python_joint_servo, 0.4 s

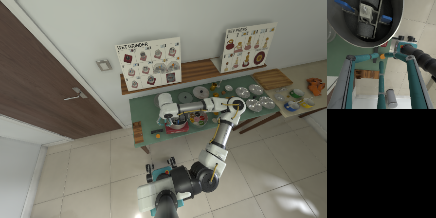R joints 117 47 -95 132 113 -88 -74, 430 -115 203, -7 2 -100, -92 37 7, 22, tips 0 -17 199, 15 8 199, -15 9 199. Torso joints 287. Base. Camera 118 -24 1015, 48 -12 -87, -25 -97 0
arm.servo_j([2.042, 0.812, -1.659, 2.296, 1.965, -1.534, -1.293])
arm.gripper.move(0.022)
arm.move_thumb(0.000, -0.017, 0.199)
arm.move_index(0.015, 0.008, 0.199)
arm.move_middle(-0.015, 0.009, 0.199)
torso.move(0.287)
base.move(0.000, 0.000, 0.000)

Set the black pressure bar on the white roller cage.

arm.servo_j([1.875, 0.641, -1.750, 2.319, 1.665, -1.418, -1.408])
arm.move_middle(-0.016, 0.009, 0.200)
torso.move(0.286)
